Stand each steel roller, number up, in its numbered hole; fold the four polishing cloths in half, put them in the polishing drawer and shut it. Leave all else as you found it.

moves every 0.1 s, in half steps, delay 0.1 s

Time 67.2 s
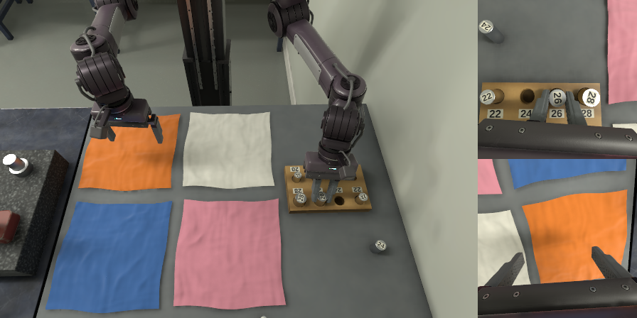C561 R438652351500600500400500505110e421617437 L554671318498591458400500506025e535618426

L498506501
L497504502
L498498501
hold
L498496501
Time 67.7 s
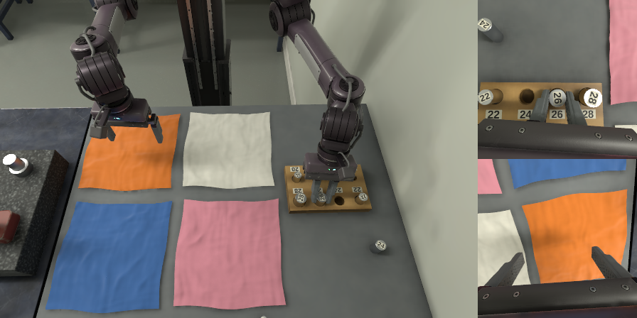C561 R438652352500600500400500505110e421617437 L554672318498590457400500506025e536617426

hold
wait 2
L500496503500500500515
L498498504
hold
hold
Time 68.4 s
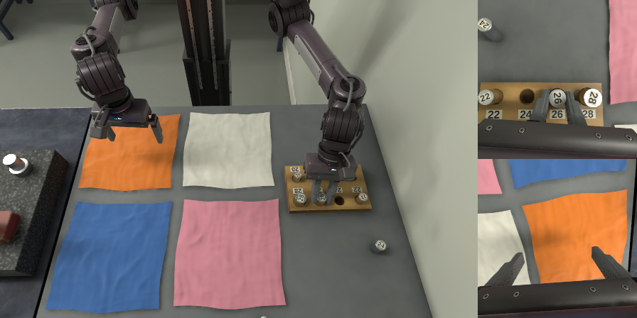C561 R438652351500600500400500505110e421617437 L554672318498591458400500506025e535618426

hold
hold
L498498501
hold
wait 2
L500490503
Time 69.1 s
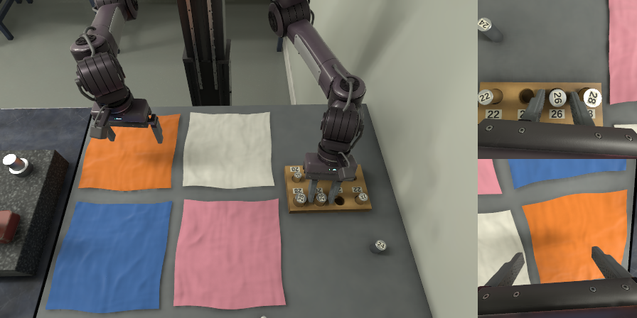C561 R438652351500600500400500505110e421617437 L554672318498591458400500506040e535618426

L500478503
L499466506
L502460503
L513462490
L527466476
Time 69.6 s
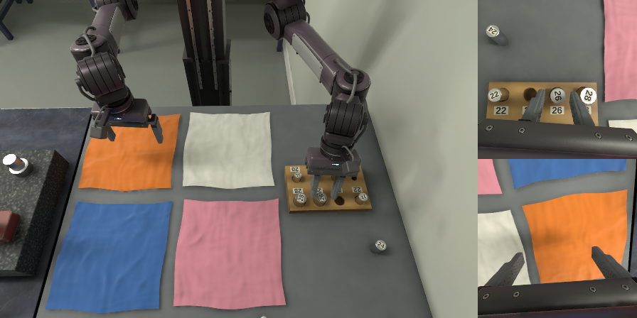C561 R438652351500600500400500505110e421617437 L555666318498591458400500506040e532618424

L542482462
L551494452
L555498450
L555498450
L554498452
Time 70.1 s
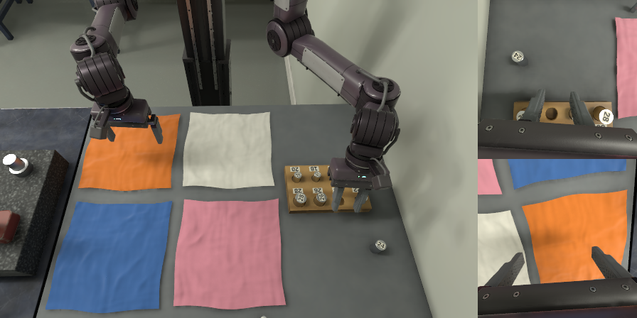C561 R438652351500600500400500505110e421617437 L566662307497591458400500506040e535618408

L554498452
L553498451
L549500452499500498503
L539516462
L526534475
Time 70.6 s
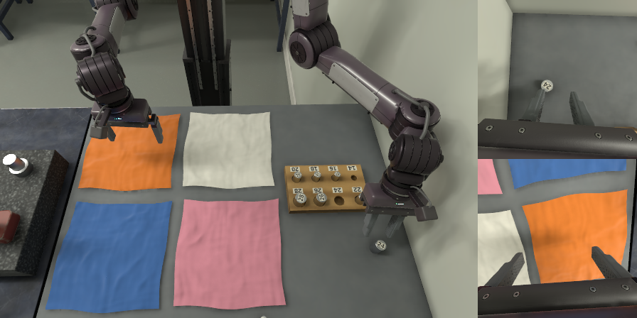C561 R438652351500600500400500505110e421617437 L581662292497591458400500506040e547614393

L511542489
L500538497
L496530501
L498520501
L498510501
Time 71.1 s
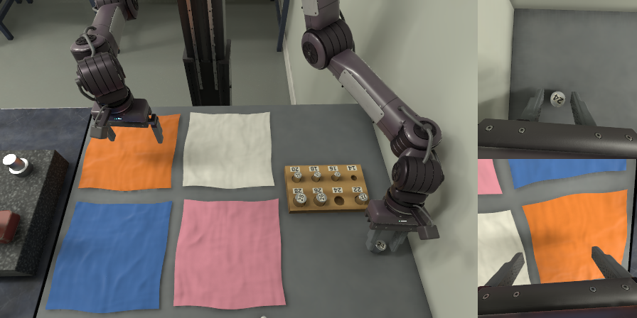C561 R438652351500600500400500505110e421617438 L585672288498591458400500506043e552611391

hold
hold
hold
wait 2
L495498504
hold
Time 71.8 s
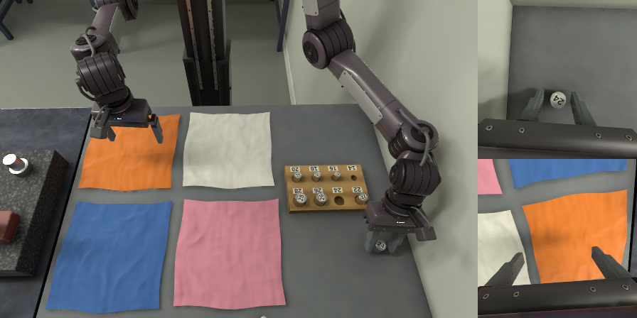C561 R438652351500600500400500505110e421617437 L585674288498590457400500506043e553611391

hold
L498496501
hold
L498498501500500500467
hold
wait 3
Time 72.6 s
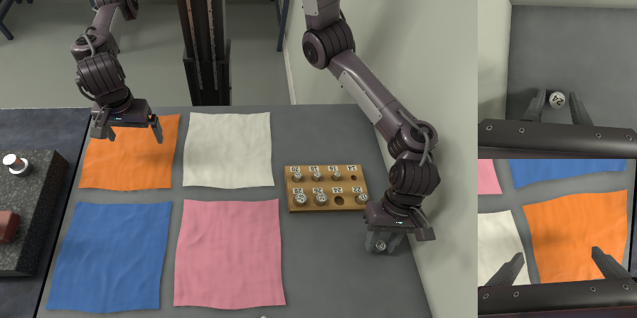C561 R438652351500600500400500505110e421617437 L585674288498591458400500506030e553611391

hold
hold
hold
L498482504
L498464504
L498446504
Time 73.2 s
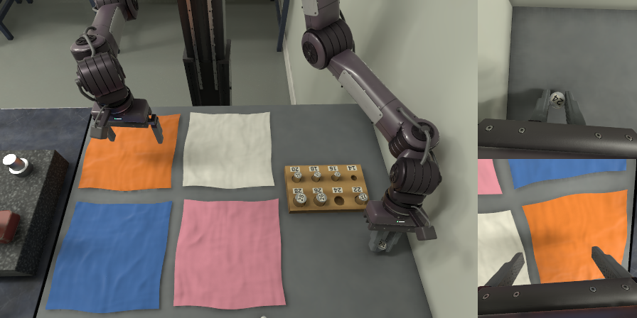C561 R438652351500600500400500505110e421617437 L585672288498591458400500506023e552611391

L493436511
L481444530
L467460552
L459478568
L456492573
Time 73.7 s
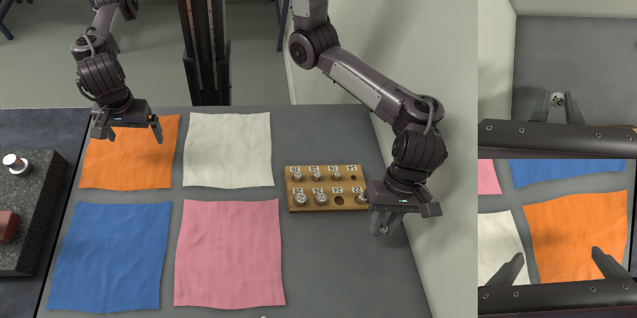C561 R438652351500600500400500505110e421617438 L580659296498590457400500506023e546614394

L454500574
L454502571
L458508563
L465518553
L477526533
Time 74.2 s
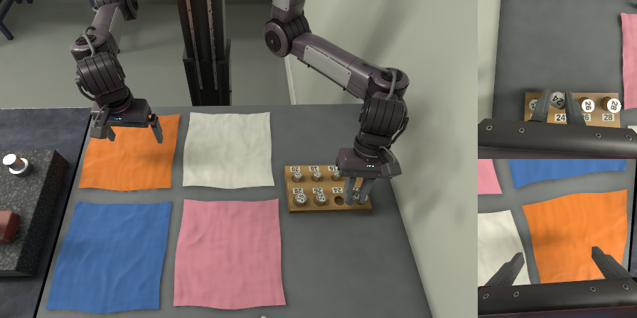C561 R438652351500600500400500505110e421617437 L569660315498591458400500506023e532619409

L491528515
L498516504
L498504501
hold
hold
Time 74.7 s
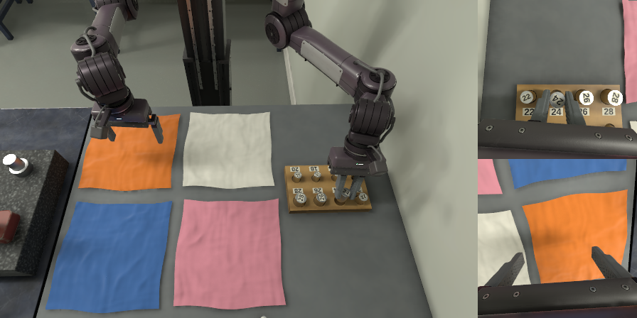C561 R439652351500600500400500505110e421617437 L567665317498591458400500506023e533619417

L498496504
L498498504
hold
L498502501
L498504501
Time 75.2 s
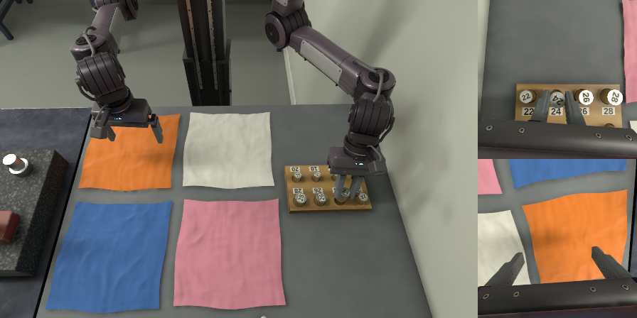C561 R438652351500600500400500505110e421617437 L567666318498591458400500506023e533619417

L498504501
L500504503
L500506503
L497506502
L497506502
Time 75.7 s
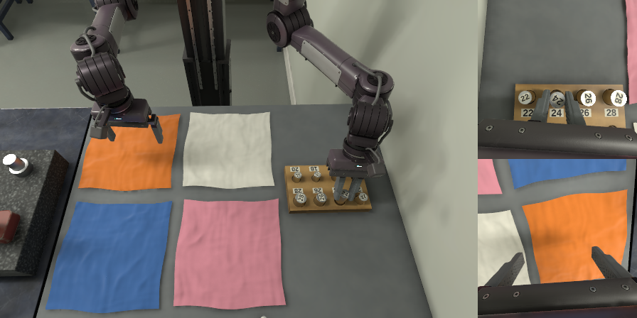C561 R438652351500600500400500505110e421617437 L567668318498591458400500506023e534619418

L500506503
L500506503
L498510504501500502500
L498510504
L498508504
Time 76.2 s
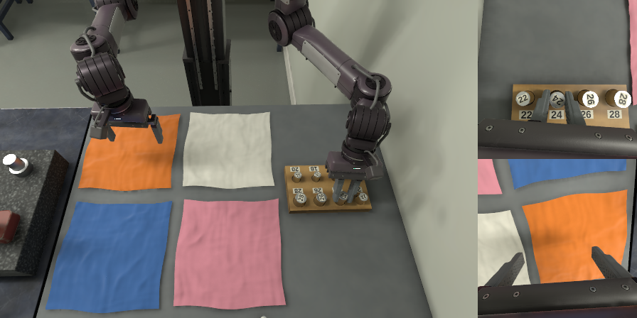C561 R438652351500600500400500505110e421617437 L567671317497590457400500506023e535618419

L498506504
L498504504
L498504504
L498504504
L498504504
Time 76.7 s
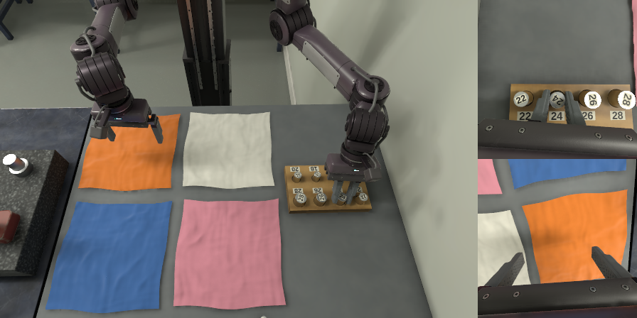C561 R438652351500600500400500505110e421617437 L567672317497591458400500506023e536618420

hold
hold
R498498501 L498498501500500500500
hold
hold
R500498503
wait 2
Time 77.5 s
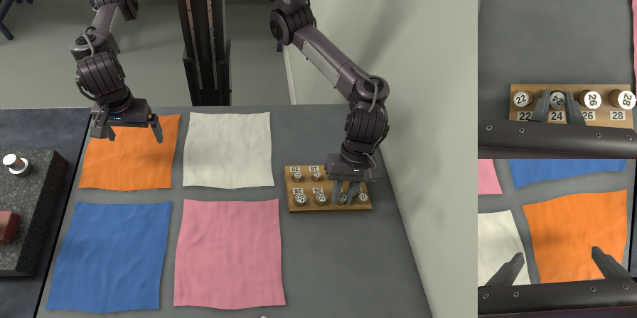C561 R438652351500600500400500505110e421617437 L567672317497591458400500506023e536618420

hold
hold
L498498501500500500515
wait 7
L500496503
hold
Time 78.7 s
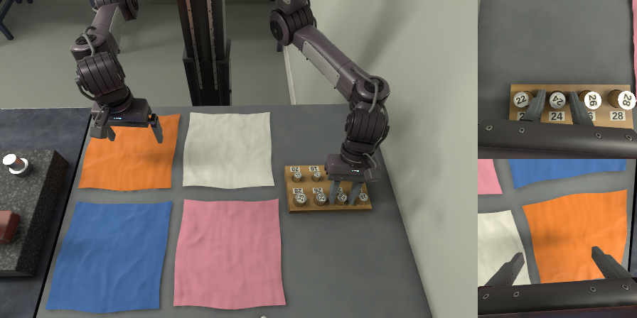C561 R438652351500600500400500505110e421617437 L567672317497591458400500506038e536618420

hold
hold
L498492504
L497484505
L497470505
L494460502
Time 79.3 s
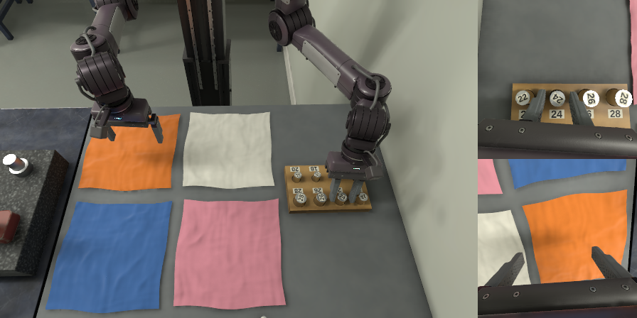C561 R438652351500600500400500505110e421617437 L567670318497591458400500506038e535618419

L482462486
L468470466
L456482448
L450494440500500500497
L450500440
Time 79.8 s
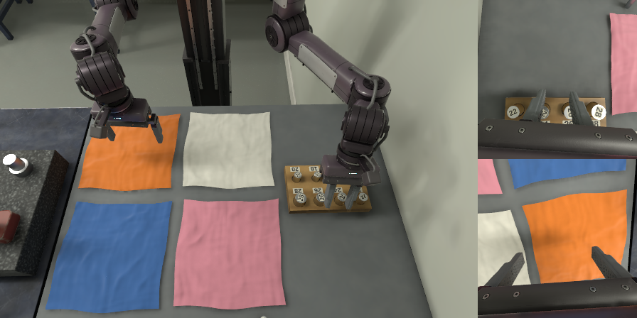C561 R438652351500600500400500505110e421617437 L559663309497591458400500506038e533619413

L449498438
L447498440
L447498440
L449498438
L451496437
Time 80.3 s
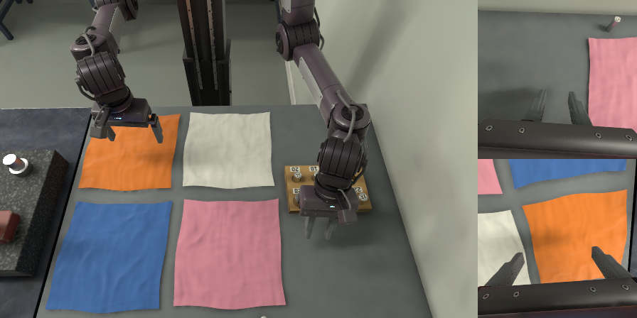C561 R438652351500600500400500505110e421617437 L545663291497591458400500506035e538617403

L448498437
L449498438
L449496438
L447496440500500500497
L447498440
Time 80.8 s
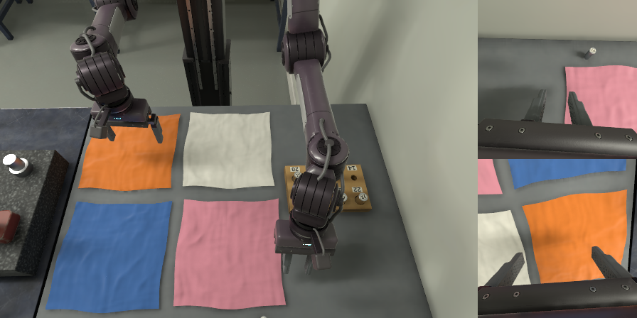C561 R438652351500600500400500505110e421617437 L531663273498591458400500505035e539613387

L449498438
L449496438
L450500440
L459514451
L470530465
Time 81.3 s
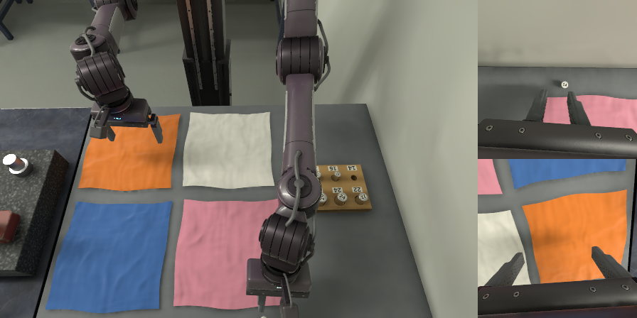C561 R438652351500600500400500505110e421617438 L517664255497591458400500506032e534604369

R500498503 L484540482
L496542495
L500534500
L498522501
hold
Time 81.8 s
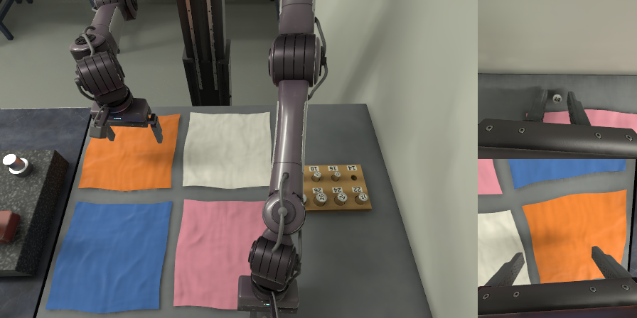C561 R438652351500600500400500505110e421617438 L515675251497591458400500506032e529595359

L501500504
hold
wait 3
L499498506
L501498507
hold
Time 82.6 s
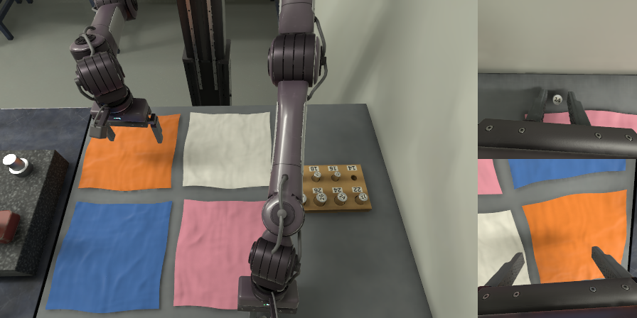C561 R438652351500600500400500505110e421617438 L515676251497591458400500506032e528595358

hold
hold
L498492501500500500497
L498490501499500498494
L498488501
L501490502
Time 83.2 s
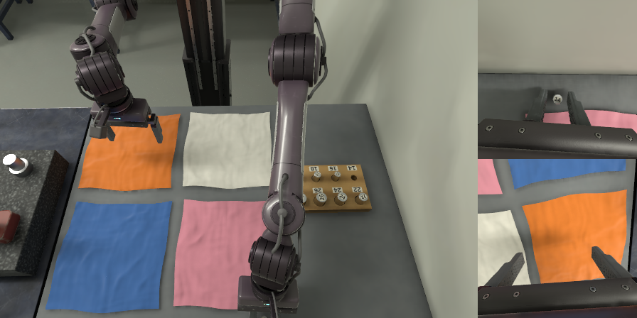C561 R438652351500600500400500505110e421617438 L515675251498591458400500506032e529595359

hold
L500496503
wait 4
L498498504500500500474
hold
hold
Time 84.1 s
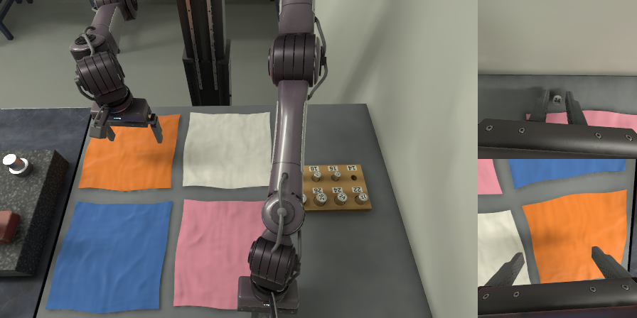C561 R438652351500600500400500505110e421617438 L515674250498591458400500506026e529595359

L501496504
hold
hold
hold
hold
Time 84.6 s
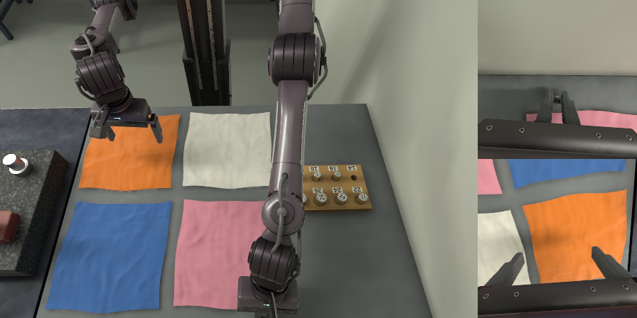C561 R438652351500600500400500505110e421617438 L515674250498591458400500506012e529595359

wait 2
L501488504
L499476506
L499462506
L501454507
L505444513
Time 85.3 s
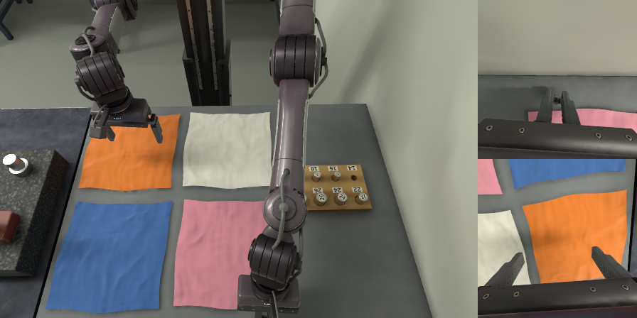C561 R438652351500600500400500505110e421617438 L515670251498591458400500506012e530597361

L514444525500500503500
L531464542
L544486559500500500500
L549496566
L549498566
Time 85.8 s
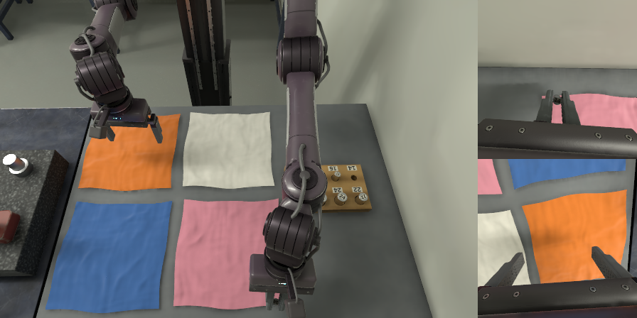C561 R438652351500600500400500505110e421617438 L521659259497590458400500506012e535606372

L549500566
L549500566
L549500566
L549500566
L548498564
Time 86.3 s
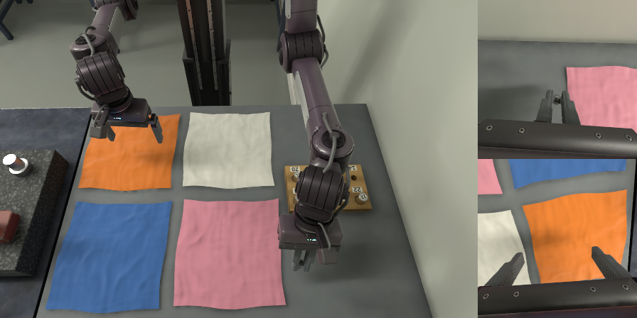C561 R438652351500600500400500505110e421617437 L534659275497590457400500506012e538614390

L546498565
L546500565e495510545
L549500566
L549498566
L548498564
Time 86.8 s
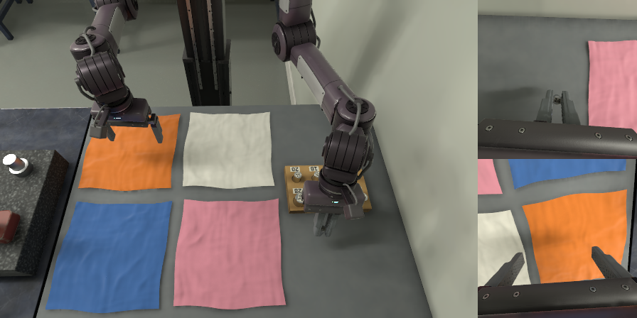C561 R438652351500600500400500505110e421617437 L550659295497590457400500506012e535618404

L548500564
L548498564
L548498564
L548498564
L549500566
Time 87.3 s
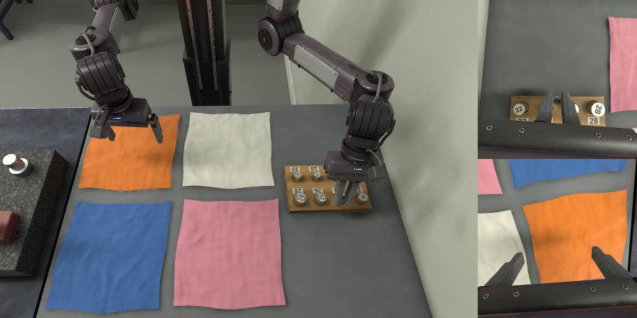C561 R438652351500600500400500505110e421617437 L564659313497590457400500506012e527619410

L548498564
L544500562e494498479
L539502556e505498483
L533512542e510500503
L522522528
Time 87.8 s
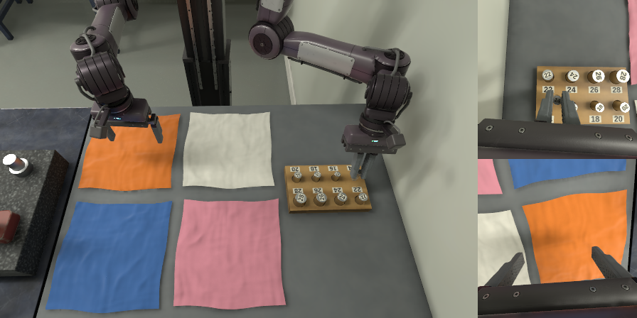C561 R438652351500600500400500505110e421617437 L577660330497590457400500506012e523618407

L512524519
L502520509
L498510504
hold
hold
